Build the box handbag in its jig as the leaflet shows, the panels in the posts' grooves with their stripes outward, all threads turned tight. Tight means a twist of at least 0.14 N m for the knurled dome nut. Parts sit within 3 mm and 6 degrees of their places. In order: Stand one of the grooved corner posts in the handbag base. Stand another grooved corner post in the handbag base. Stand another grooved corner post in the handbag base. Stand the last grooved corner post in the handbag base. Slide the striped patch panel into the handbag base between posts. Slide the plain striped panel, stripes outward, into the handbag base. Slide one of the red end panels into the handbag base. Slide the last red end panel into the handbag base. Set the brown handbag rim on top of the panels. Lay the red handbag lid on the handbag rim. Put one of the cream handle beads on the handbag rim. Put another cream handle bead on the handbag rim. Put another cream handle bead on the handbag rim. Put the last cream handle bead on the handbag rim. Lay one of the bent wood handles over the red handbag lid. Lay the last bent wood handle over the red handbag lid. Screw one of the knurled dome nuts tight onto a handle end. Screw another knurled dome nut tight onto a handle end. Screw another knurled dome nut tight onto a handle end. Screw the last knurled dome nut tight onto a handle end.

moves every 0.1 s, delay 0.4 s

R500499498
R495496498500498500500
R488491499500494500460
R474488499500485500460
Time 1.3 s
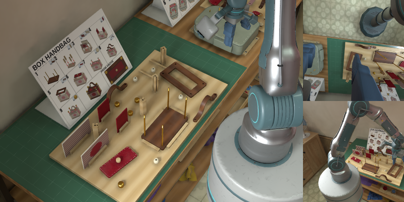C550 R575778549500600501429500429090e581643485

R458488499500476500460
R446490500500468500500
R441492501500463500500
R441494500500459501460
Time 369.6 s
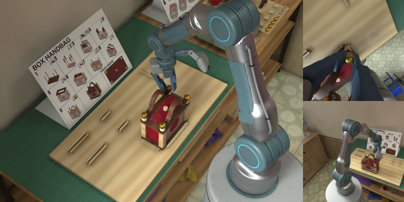C550 R522815526516599500598484489021e557688470

R496498496500557501500
R495498497500558501500
R495498498500558501500
R495498499500558500500
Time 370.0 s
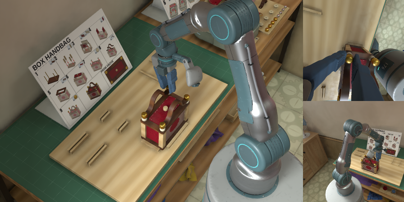C550 R521815524511599489562485423021e557689473

R495498500500557501500
R495498501501557501500
R496498503501557501500
R497498504500558500500
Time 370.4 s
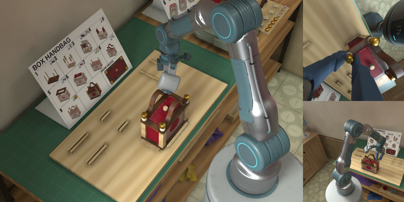C550 R519815523498599485487485402021e560688474

R498498504500558500500
R499498505501558500500
R500498505501557500500
R502498505501557500500
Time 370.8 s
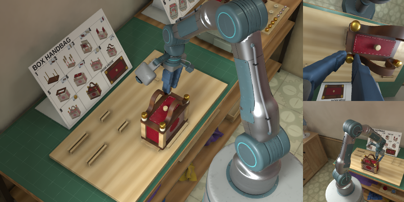C550 R517815524487599491420484441021e563686471

R503498505501557500500
R504498504501555500500
R505499504501553500500
R505499503501552500500
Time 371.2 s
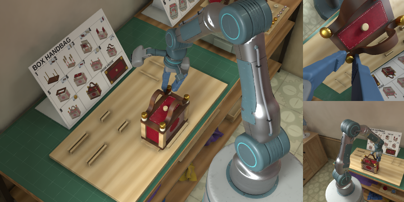C550 R516815526484599503403484517021e564684468

R506499502501552500500
R505499501501540500500
R503499500500520500500
R502499499500505500500
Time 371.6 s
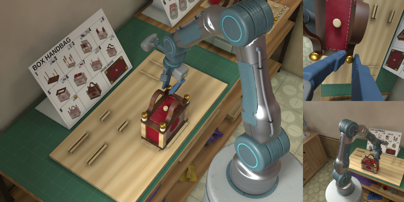C550 R517815528490599514441483579021e564684465

R501499499
hold
R501499499500500500510
R501499499500500500505
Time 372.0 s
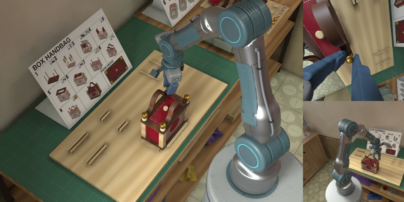C550 R518815529495599516473483595021e563684465

hold
hold
hold
hold
R501499498500498500500
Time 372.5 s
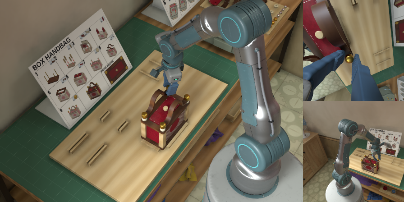C550 R518814529495599516473483595029e563684465

R500498499500491500500
R498496499500481500500
R496495498500466500500
R495495496500454500500
R496497495500447500500
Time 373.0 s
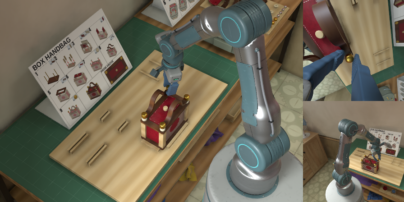C550 R519814529495599516471483594026e563684465

R497498494500446500500
R498499494500444500500
R499499493499442500500
R500499492499441500500
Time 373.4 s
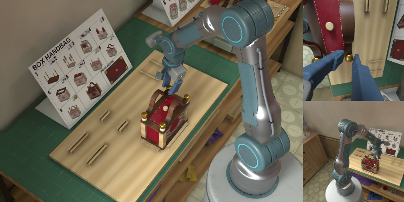C550 R517813528489599512429483569026e565683465

R501499492499440500500
R503498493500440500500
R505499493499440500500
R506499494499441500500
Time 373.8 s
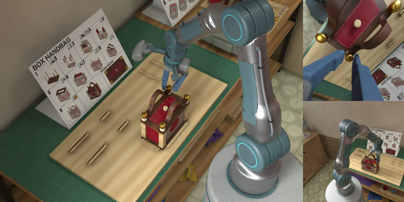C550 R516813526484599501401484498026e564685468

R507499495499441500500
R507499497500441499500
R507499498500441499500
R507499500500440499500
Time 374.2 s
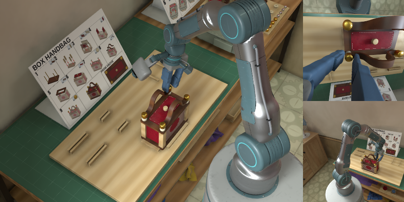C550 R517813523489599489435485426026e563686471

R508499501500440499500
R507499502500441499500
R506499503500441499500
R504500504500441499500
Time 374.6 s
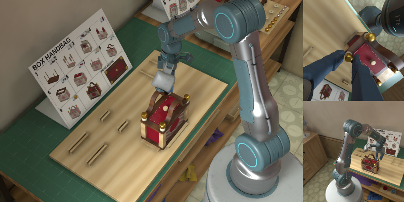C550 R520813522502599485511485402026e560688472

R504501505500441499500
R502502505500452499500
R500503504500467500474
R499502501500483500500
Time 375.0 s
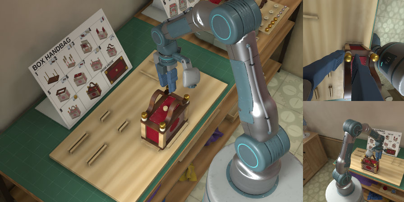C550 R522813524513599492580485442026e558688471

hold
R501499499501499500500
R501499498501501500500
R501499497500516500500
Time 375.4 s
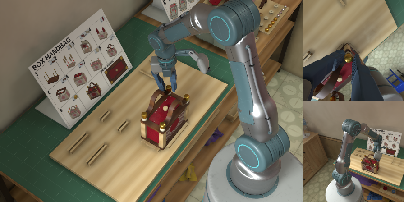C550 R523815526516599500599484498022e557688470

R500499495500538500500
R499499494500554501500
R498499494500558501500
R497499494500558501500
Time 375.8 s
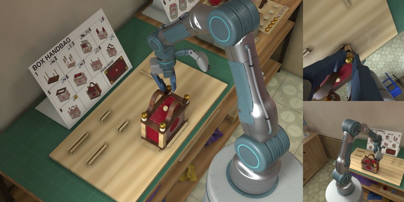C550 R522815526516599501599484499020e557688470

R496499495500557500500
R496499496500558501500
R495499497500558501500
R495499499500557501500
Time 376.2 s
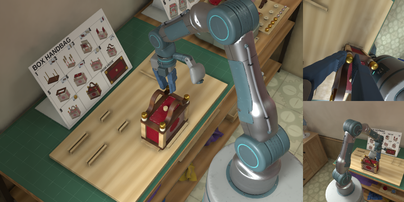C550 R522815524512599490573485434020e557689473

R495499500500557500500
R495498501501557500500
R496498502501558501500
R496498503501558501500
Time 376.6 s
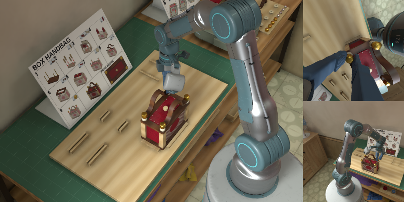C550 R520815523501599485503485401020e560688474

R497498504501558501500
R498499505500557500500
R500498505501557500500
R501498505501557500500
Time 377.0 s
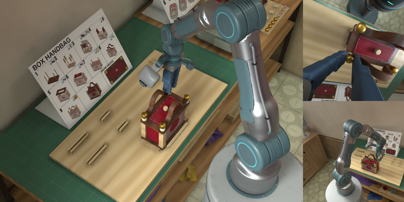C550 R517815524489599489431485429020e563686471

R502498505501558501500
R503498504501557501500
R504499504501555500500
R505499503500553500500
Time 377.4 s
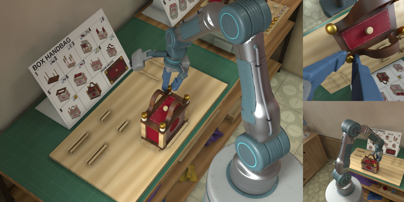C550 R516815526484599501401484501020e564685468

R505499502500553500500
R505499501501545500500
R503499500501527499500
hold
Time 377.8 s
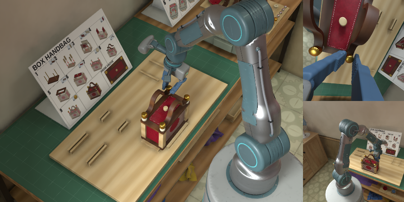C550 R517815528488599512430483569021e564684465

hold
hold
R500498499500500500510
R500498499500500500505
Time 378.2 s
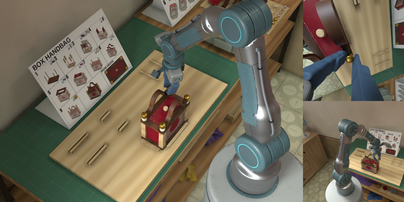C550 R519815529495598517472483594020e563684465

hold
hold
R500499499500498500500
R499498500500490500500
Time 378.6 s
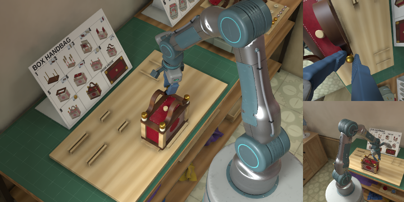C550 R519815529496598517472482594025e563684465

R498496499500479500500
R496495498499464500500
R496495496499453500500
R496497496500447500500
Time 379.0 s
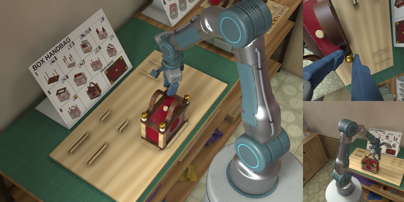C550 R518814529495598517468483593025e563684465

R497499494500446501500
R498500493500446501500
R499501494499451500500
R501503495499463500500
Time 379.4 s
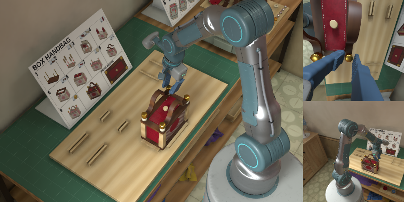C550 R517813528488599511421484559025e565684465

R502503496499477500475
R502501498500490500500
hold
R500499499500500500500
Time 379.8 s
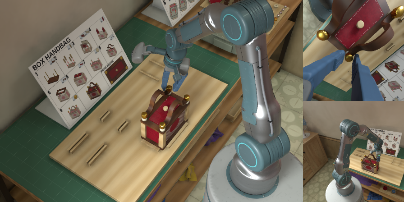C550 R516814526484599501401484498025e564685468

R500499500500509500500
R501499502500530500500
R502499503500548500500
R503499504501556500500
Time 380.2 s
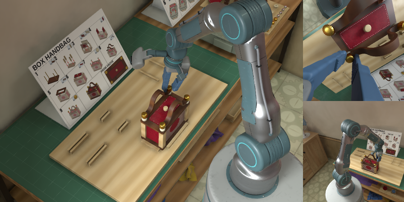C550 R516815526484599499402484489021e564685469

R503499504501555500500
R504499503501554500500
R505499502501552500500
R503499501501536500500
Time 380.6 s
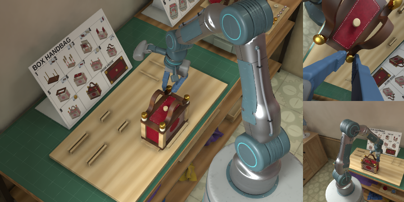C550 R517815527485599507411484542021e564684467

hold
R500499499500503500500
hold
hold
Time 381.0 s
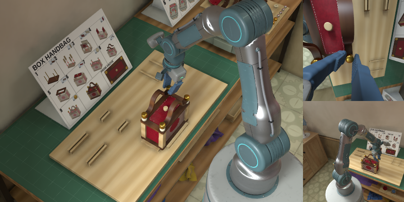C550 R518815529493599515456483588020e563684465

R501499499500509500500
R502499500500516500500
R502498500500514500500
hold
hold
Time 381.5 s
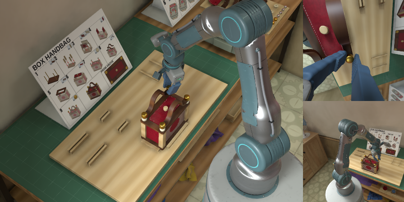C550 R518815529493598516459483589020e563684465

R500498499
hold
hold
R500498499500501500510
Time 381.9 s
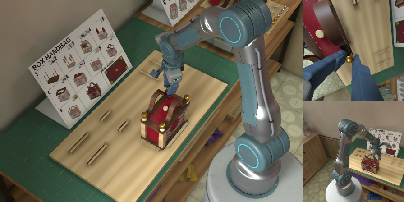C550 R519815529496599517472483594020e563684465

R500498499500501500505
hold
hold
hold
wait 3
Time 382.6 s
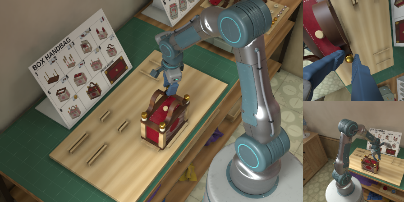C550 R518815529496599517473483595025e563684465

R501500498
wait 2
R501496499
R500491500
R500485500
R501481500499500500500
R505472496497500500500
R509463491495500499535
